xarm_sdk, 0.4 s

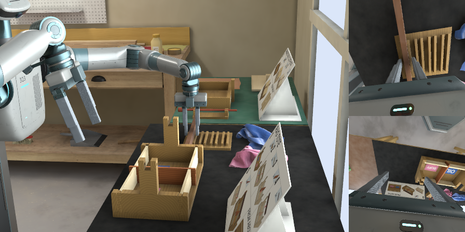R 461 -400 1146, 31 0 -95, 0 100 0, 128. L 644 348 862, 0 0 -100, 100 0 0, 35. Base. Camera 865 -1544 1559, -14 94 -31, 99 14 -3
right.set_servo_cartesian([460.8, -400.5, 1145.5, 180.0, 17.8, 180.0])
right.set_gripper_position(850)
left.set_servo_cartesian([644.4, 348.3, 862.1, 179.8, 0.1, 89.8])
left.set_gripper_position(234)
base.move(0.0, 0.0, 0.0)

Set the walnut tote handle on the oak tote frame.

right.set_servo_cartesian([460.8, -400.3, 1145.6, 180.0, 17.9, 180.0])
left.set_servo_cartesian([644.5, 348.5, 866.2, 179.8, 0.1, 89.8])
left.set_gripper_position(0)
